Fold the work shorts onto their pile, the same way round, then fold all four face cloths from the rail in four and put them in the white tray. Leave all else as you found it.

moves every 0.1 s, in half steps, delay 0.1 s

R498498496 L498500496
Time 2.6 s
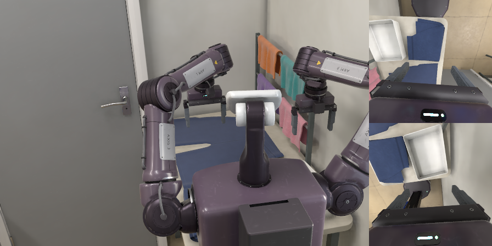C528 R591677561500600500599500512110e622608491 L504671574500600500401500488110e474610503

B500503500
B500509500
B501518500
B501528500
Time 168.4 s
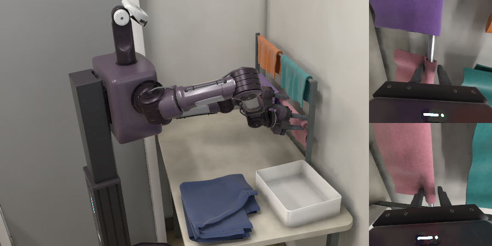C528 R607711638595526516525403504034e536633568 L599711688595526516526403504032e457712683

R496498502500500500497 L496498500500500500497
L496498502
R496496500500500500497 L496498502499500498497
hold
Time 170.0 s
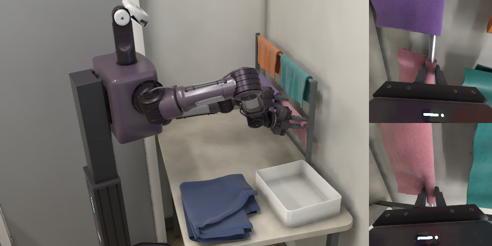C528 R607711638595526516526403504021e536634567 L599711688595526516526404505021e456713683

R488492499e503512492 L488492499
R486492499e503512492 L487492500
R487492500e502510495 L486492499
R487492500e502510495 L487492498
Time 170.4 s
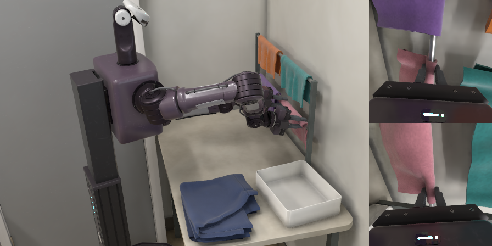C528 R606711637595526516526403504021e536636564 L597711688595526516526404505021e455714684

R487492500e502510495 L488492499
R487492500 L488492499
R487492500 L488494499502500499497
R488494499 L488494499
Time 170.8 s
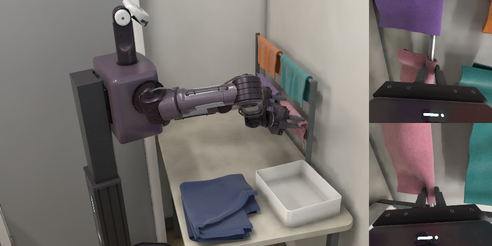C528 R604710637595526516526403504020e536637562 L596710687595526516526404504021e454714684

R491494500499500498497 L488494499
R493496499 L491494500
R493500499500500500500 L494496501499500498497
R493500499500500500497 L496500500
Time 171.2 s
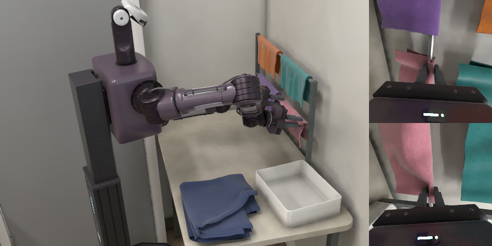C528 R602709637595526516525403504017e536637562 L594709687595526516526403504016e453715684

R493498499 L494500501500500500497
R491496500500500500497 L491500500
R491496500 L493500499500500500497
R491498500500500500497 L493500499
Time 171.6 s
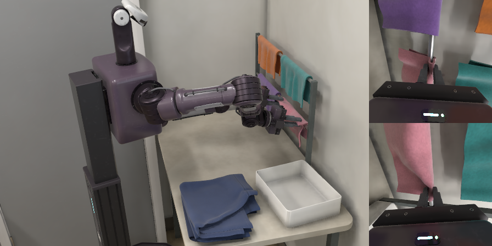C528 R601709637595526516525403504012e536637561 L593709687595526516526403504011e452715684

R491498500 L491498500500500500497
R490496498 L491498500
R490496498 L491498500500500500497
R491496500 L491498500
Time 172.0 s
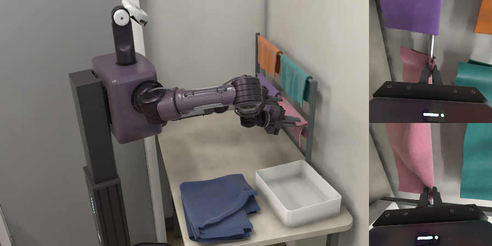C528 R600709636595526516525403504011e536637560 L592709687595526516526403504005e451716684

R491496500 L491498500
hold
hold
R498498501 L496498502500500500507
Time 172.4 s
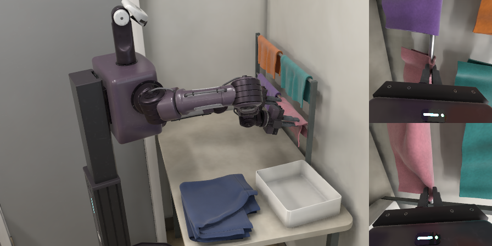C528 R599709636595526516525403504011e536637560 L591709686595526516526403504005e451716684

hold
hold
hold
hold
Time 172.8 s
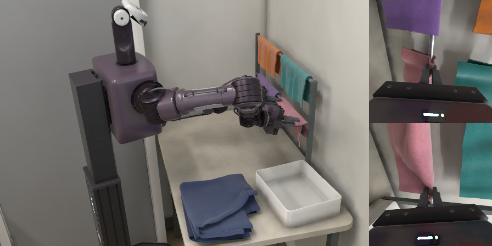C528 R599709636595526516525403504011e536637560 L591709686595526516526403504006e451716684

hold
hold
hold
hold
hold
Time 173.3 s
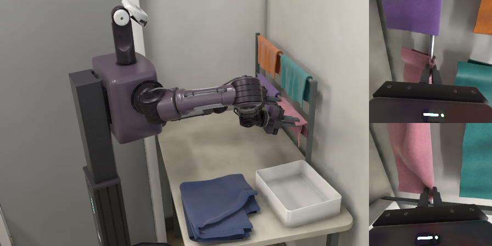C528 R599709636595526516525403504011e536637560 L591709686595526516526403504006e451716684

hold
R493494499 L491496500
R488492499 L486492499
R484490499 L483492498
R481492499 L481490499
